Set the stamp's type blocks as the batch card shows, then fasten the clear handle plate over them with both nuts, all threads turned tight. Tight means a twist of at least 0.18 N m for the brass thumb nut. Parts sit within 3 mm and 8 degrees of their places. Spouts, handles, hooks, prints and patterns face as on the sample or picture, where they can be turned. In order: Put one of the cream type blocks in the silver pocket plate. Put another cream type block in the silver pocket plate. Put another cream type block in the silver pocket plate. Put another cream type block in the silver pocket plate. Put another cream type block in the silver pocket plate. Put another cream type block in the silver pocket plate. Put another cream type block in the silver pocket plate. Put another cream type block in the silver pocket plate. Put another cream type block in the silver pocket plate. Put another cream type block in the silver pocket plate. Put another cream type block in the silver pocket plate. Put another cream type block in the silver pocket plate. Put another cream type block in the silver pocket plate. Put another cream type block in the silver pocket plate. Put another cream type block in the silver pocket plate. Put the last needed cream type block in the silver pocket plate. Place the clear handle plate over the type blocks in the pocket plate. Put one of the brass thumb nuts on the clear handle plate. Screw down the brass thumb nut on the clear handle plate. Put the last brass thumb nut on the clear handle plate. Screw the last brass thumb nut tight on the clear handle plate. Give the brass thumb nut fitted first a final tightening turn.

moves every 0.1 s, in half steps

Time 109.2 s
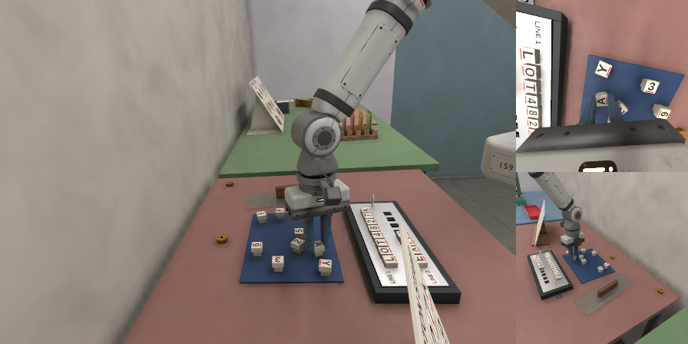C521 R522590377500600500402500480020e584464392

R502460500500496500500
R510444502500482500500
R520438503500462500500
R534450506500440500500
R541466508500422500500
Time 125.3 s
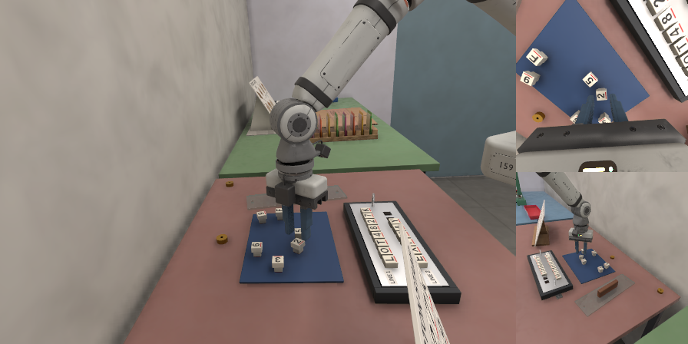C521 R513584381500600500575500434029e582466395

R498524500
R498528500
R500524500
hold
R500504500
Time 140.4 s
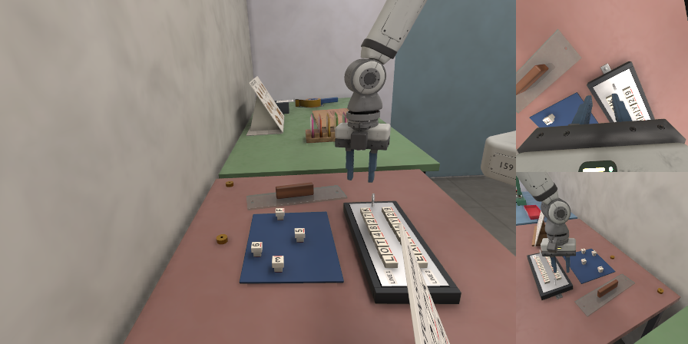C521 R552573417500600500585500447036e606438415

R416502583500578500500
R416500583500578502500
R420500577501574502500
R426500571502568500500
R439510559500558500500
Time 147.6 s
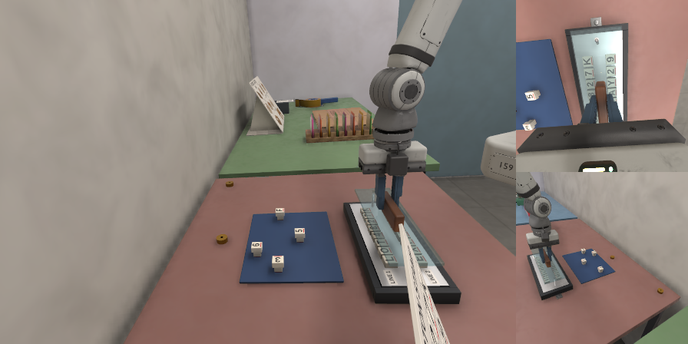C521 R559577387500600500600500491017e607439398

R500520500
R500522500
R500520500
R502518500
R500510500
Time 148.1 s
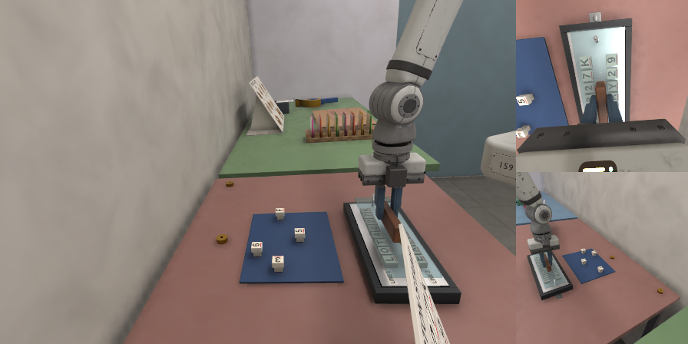C521 R559582387500600500600500491017e602442397

hold
hold
R502502500500500500521
hold
hold
hold
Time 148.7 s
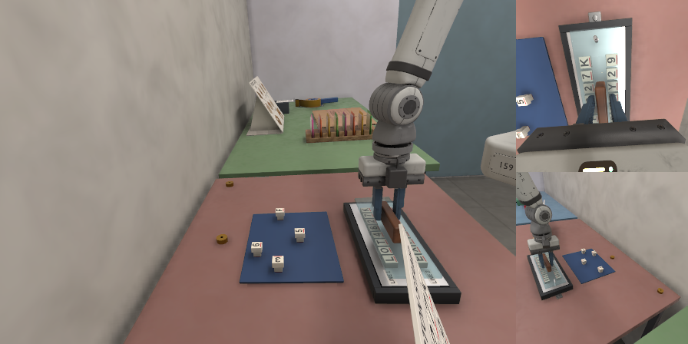C521 R559583387500600500600500491031e602442397

hold
hold
R500498500
R500496500
R500492500
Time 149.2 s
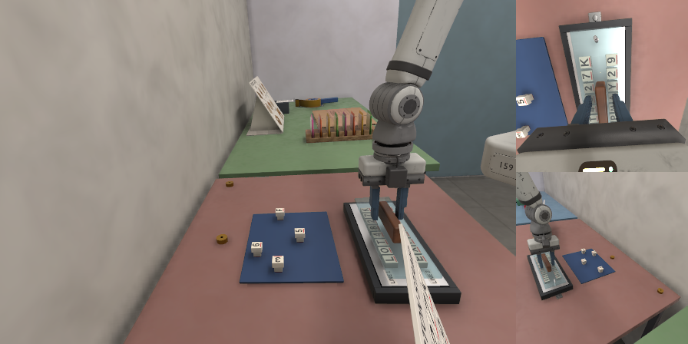C521 R559582387500600500600500491038e602442397

R500478500
R500462500
R498442501
R494430509500504500500
R482434524498512500500
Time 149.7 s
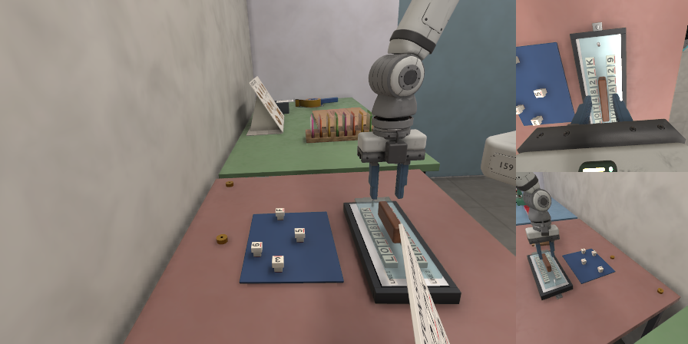C521 R558569389500600500599500489038e610436400

R469448544498520500500
R454472565498528501500
R444492581498536501500
R437500592496542501500
R429500598496544501500
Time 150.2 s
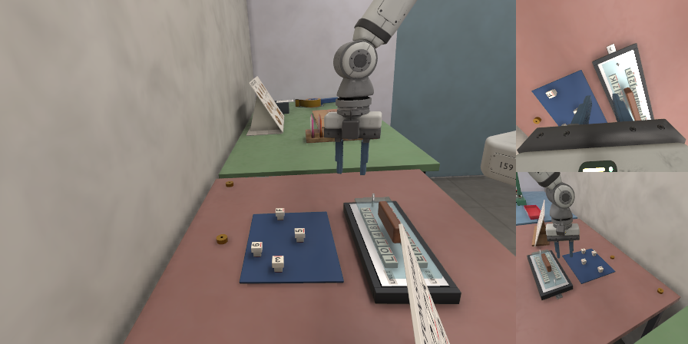C521 R544563409499600497591500458038e609436410

R428500602497546503500
R428502604497548503500
R428502604497548503500
R426500604497546503500
R428500602499546504500
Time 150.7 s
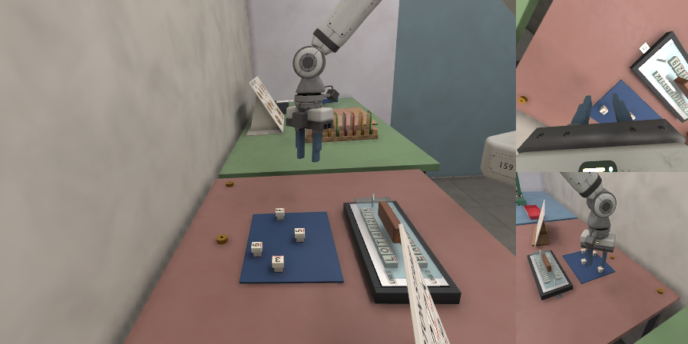C521 R524563436495600495565499424038e599445424

R428500602499546504500
R428500604499546506500
R426500604499548506500
R428500602499548506500
R429500600499546504500
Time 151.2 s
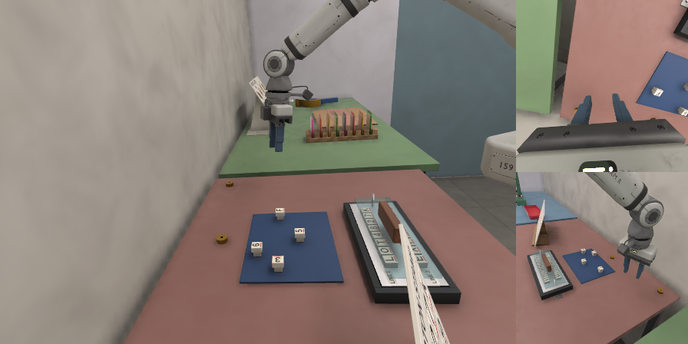C521 R505563464489599497526500403038e589459438

R432500597501542504500
R438504588501540504500
R450516570501532504500
R463528553501524504500
R478536530501514504500
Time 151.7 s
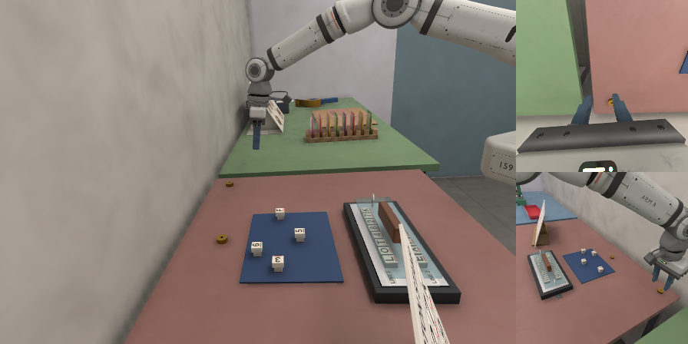C521 R491568483486599501496500400038e581479448

R491536512500506502500
R497524503
R498512501
hold
hold
hold
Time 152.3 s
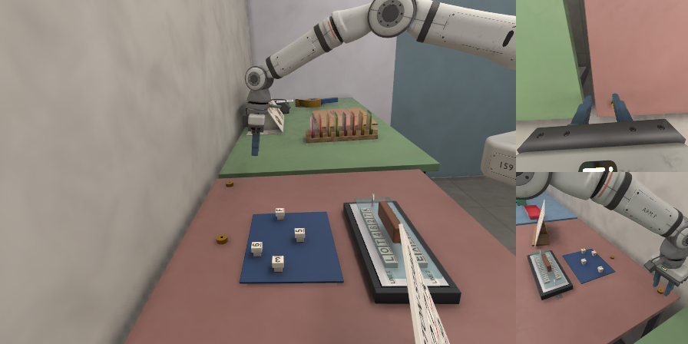C521 R490572484485599500495500400038e579484449

B503500500
B511500500
B521500500
B530500500
B535500500
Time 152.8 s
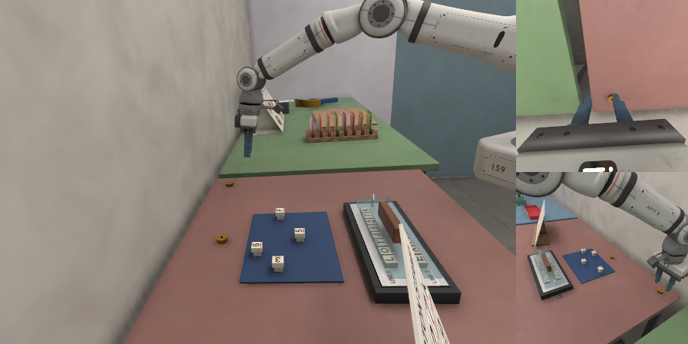C521 R482572482485599500495500400038e571484447

B536500500
B533500500
B526500500
B516500500
hold
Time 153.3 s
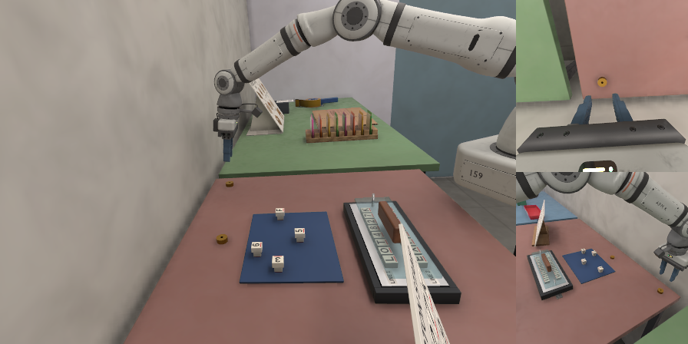C521 R468573477485599501495500400038e557484442

hold
hold
hold
R500502500
R500506500
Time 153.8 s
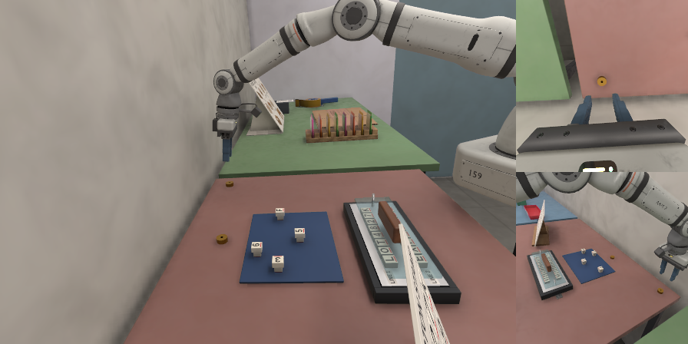C521 R468572477485599500495500400038e557484442

R500520500
R500534500
R500550500
R498558500
R498554500
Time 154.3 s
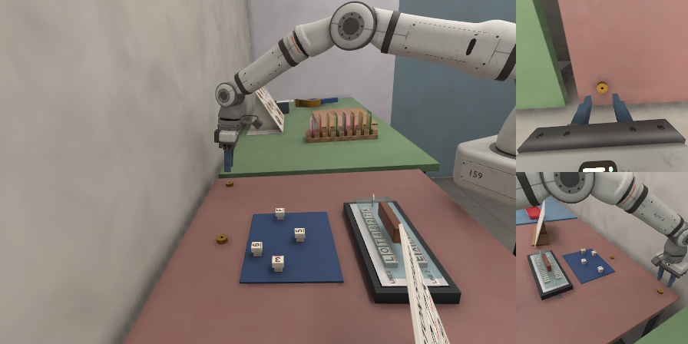C521 R468583477485599500495500400038e555490443

R500542500
R500524500
R500512500
hold
hold
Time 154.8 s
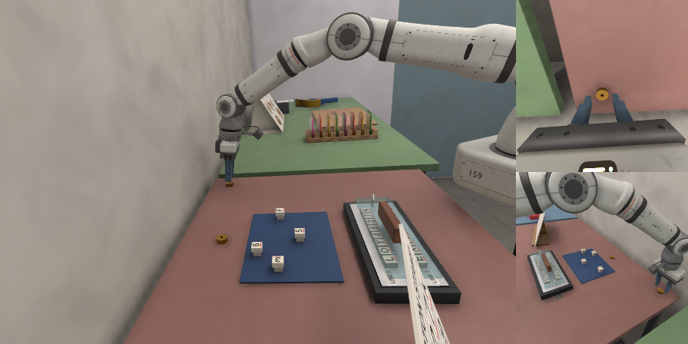C521 R468589477485599500495500400038e554494443

hold
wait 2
R500502500500492500500
R498508500500484500500
R498514500500478500500
R498516500500478500500
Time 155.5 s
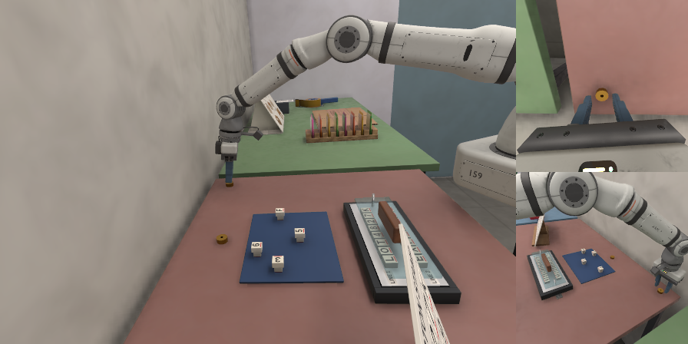C521 R467591477485599499505500400038e554496443

R500518500
R500518500500496500500
R498510500
hold
hold
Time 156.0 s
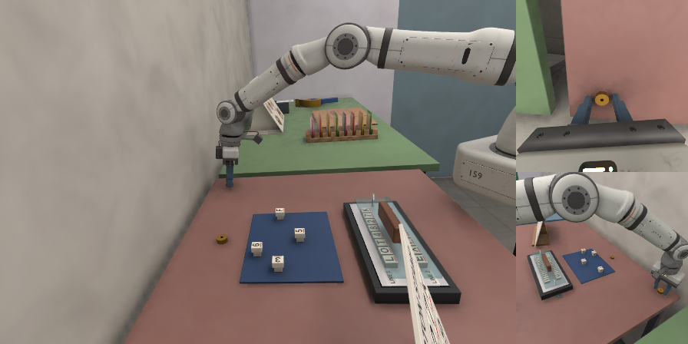C521 R467594477485599498511500401038e553499444

R502500500500500500462
hold
hold
hold
hold
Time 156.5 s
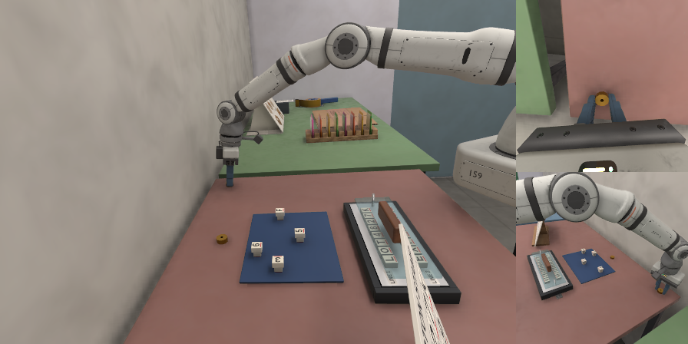C521 R467594477485599498511500401024e553499444

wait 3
R500496500
R500492500
R500478500
R502462499
R507438496500496500500
